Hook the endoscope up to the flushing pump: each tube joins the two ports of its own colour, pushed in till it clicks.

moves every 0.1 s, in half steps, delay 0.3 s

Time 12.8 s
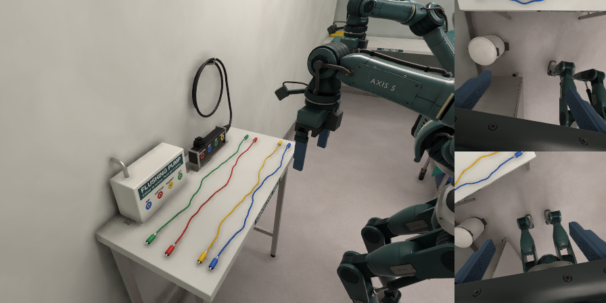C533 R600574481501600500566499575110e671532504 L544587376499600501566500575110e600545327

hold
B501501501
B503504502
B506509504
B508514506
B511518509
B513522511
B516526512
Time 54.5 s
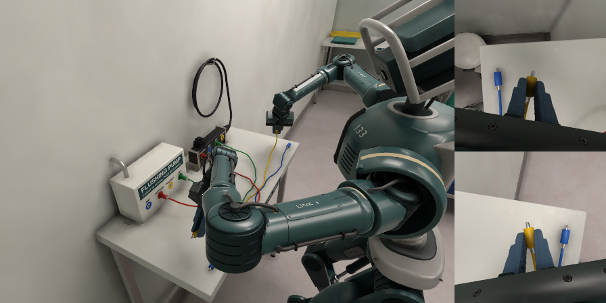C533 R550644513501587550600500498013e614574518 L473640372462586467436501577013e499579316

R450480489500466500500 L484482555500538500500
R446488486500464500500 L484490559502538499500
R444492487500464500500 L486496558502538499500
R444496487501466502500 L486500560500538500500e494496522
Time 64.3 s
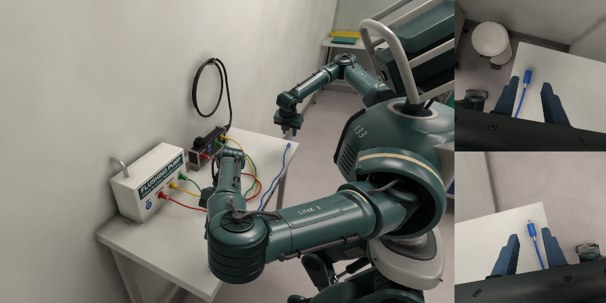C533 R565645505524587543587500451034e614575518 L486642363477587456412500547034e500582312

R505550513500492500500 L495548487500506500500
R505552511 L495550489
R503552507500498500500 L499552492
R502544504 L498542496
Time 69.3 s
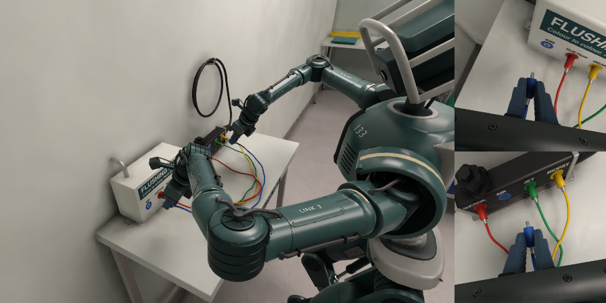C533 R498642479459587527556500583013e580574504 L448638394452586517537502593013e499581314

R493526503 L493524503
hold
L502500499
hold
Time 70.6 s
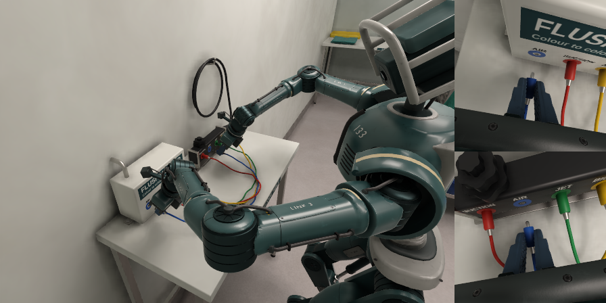C533 R487653481457587523547500588013e574581500 L440649399455586523548502587013e497585321

R487498505 L490500507
R490500507 L489500505
R491500508 L489500505501500502500
R489500509501500502500 L487500505
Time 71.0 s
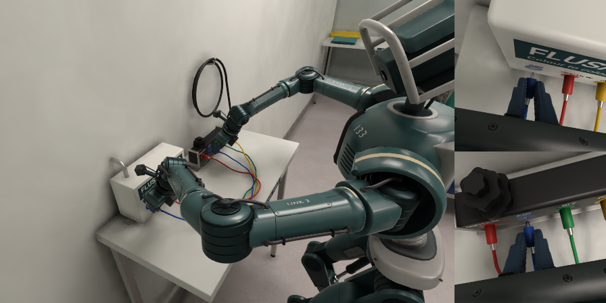C533 R483653483456587523547500588013e573582499 L436649401455586523548502587013e496586324

R484500513 L482496508
R480500515503500503500 L479498511502500504500
R475500519504500505500 L473498514
R471500523 L469498515503500507500
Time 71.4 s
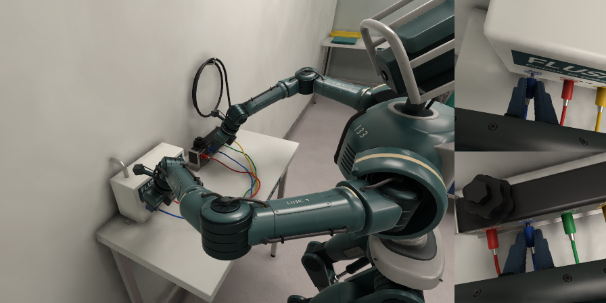C533 R482653483456587523546500589013e572583498 L435649402455587523549502587013e496587326

R467500525503502507500 L464496517
R467500525 L464496517506500508500
hold
R474500522
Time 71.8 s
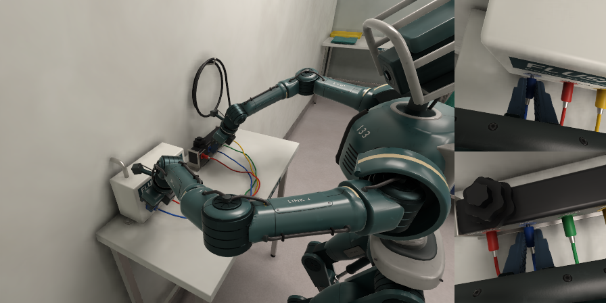C533 R481653484457587523546500589013e571584497 L434649402456587522549503587013e495587328

hold
hold
R483500516502500506500 L480496509505500507500
R493500509502500504500 L491498504504500505500
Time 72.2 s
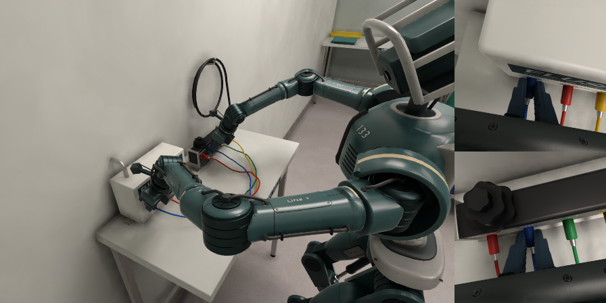C533 R480653484456587523546500589013e571584497 L434649403456587522549503587013e495587328

R501500502501502502500 L498498501502498504500
R506502498 L504498498501498502500
R506502498500500500500 L506498498500500500500
hold
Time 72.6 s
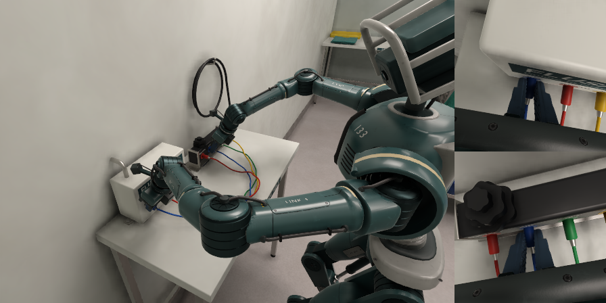C533 R480653484456587523546500589013e572583498 L433649403455586523548502588013e495587326

hold
R502498499500500500500 L502498499500500500500 B500500500
hold
hold
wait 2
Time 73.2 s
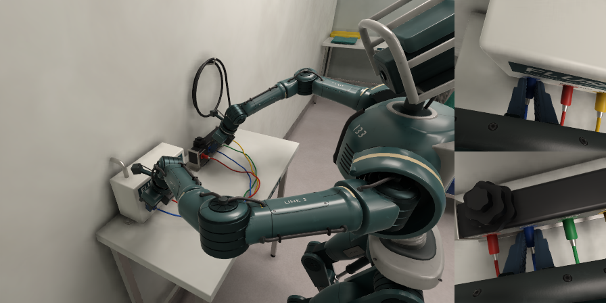C533 R480653484455586523546500589013e572583499 L433649403455586523548502588013e495587326

hold
hold
hold
R502498499500500500517 L502498499500500500517
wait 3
R498502501
R509490496 L507490495
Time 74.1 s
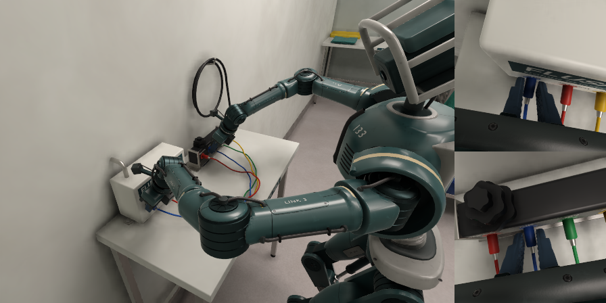C533 R481652484455586523546500589028e572583499 L434649403455586523548502588028e495587326

R523474488499500498500 L519470490
R535452481 L533448481
R544438477500502500540 L544434477499500498540
R551432472500502500540 L551432472499500498540
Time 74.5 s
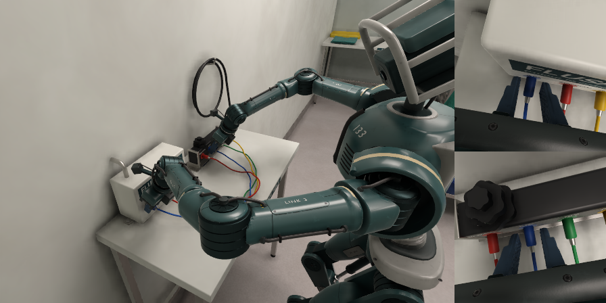C533 R482651483456587523546500589030e574582500 L435647402455586523548502588030e496586323

R557432470499500498540e532454515 L555432470500502500540
R558434469499500498540e533454512 L558434469500500500540
R558438469e533458510 L560436468499500498500e523474456
R551448472 L552448474e520478465
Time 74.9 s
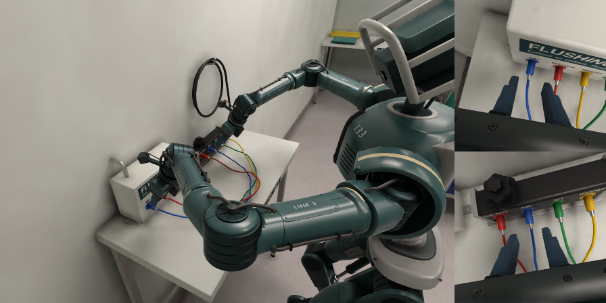C533 R492638478456587523547500588044e581573504 L445633397455586523548502588044e500580313

R537462480 L537462480
R521480489 L519480490
R507492495 L507492497
R500498500
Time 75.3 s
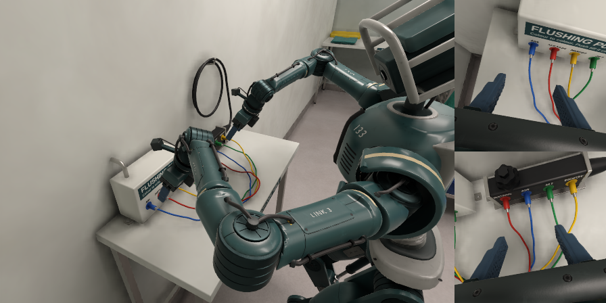C533 R504625472456587523547500588079e587565506 L457621390455586523548502587080e504576305

L500500500
hold
hold
hold
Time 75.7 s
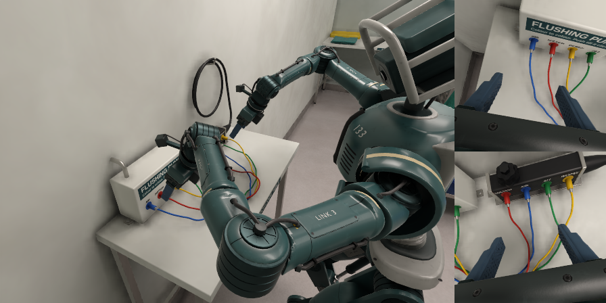C533 R506623471456587523547500588080e587565506 L459619389455586523548502588080e504576304

hold
hold
hold
hold
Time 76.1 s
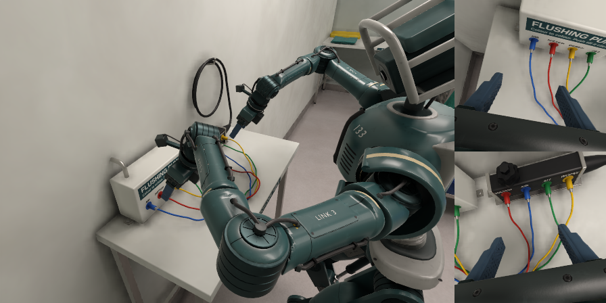C533 R506623471456587523547500588080e587565506 L459619389455586523548502588080e504576304

hold
hold
hold
hold
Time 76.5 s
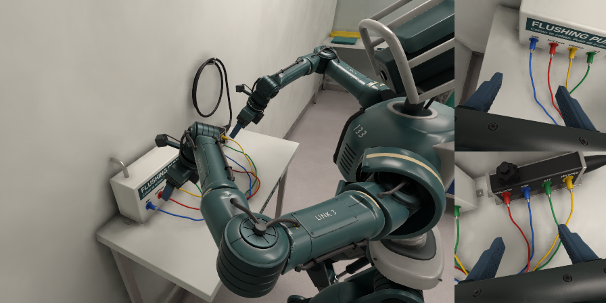C533 R506623471456587523547500588080e587565506 L459619389455587523548502588080e504576304

done
